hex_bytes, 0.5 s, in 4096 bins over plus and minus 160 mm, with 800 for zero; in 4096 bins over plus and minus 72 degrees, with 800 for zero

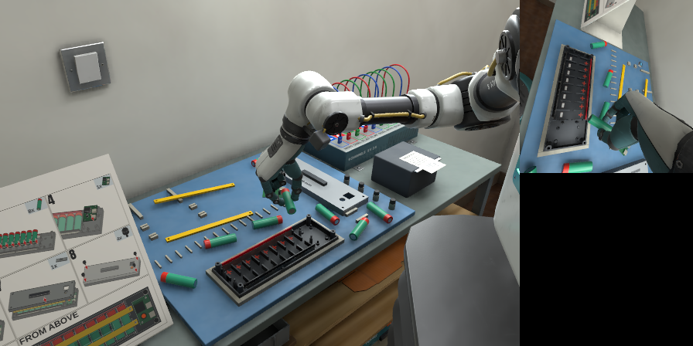R 49 502 740, 29 95 13, -94 30 -13, 5, tips 15 32 124, 16 60 125, 7 45 62, -10 42 56, -22 41 51. Base. Camera 595, -1 51 86, 100 1 0

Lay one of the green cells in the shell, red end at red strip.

AAA7EF91E81577E52EFFF800800800800800800800800800800800800800800800800800800
